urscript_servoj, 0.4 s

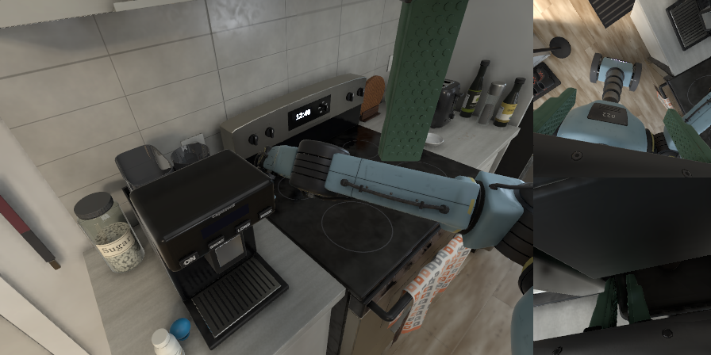R joints 96 17 128 60 99 80 54, 536 -499 74, 45 45 -77, 71 -70 0, 13. L joints 159 -1 -111 55 -22 115 -122, 292 -6 602, 0 0 -100, 0 -100 0, 110. Torso joints 379. Camera 342 71 679, 15 -78 -60, -99 -12 -8
servoj([1.6672, 0.3044, 2.2306, 1.0495, 1.7297, 1.4040, 0.9350]) # right
rq_move(226) # right
servoj([2.7723, -0.0123, -1.9388, 0.9527, -0.3765, 2.0092, -2.1281]) # left
rq_move(0) # left
set_torso([0.379])

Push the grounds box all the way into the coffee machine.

servoj([1.7393, 0.3319, 2.1746, 1.0975, 1.6875, 1.4685, 0.9179]) # right
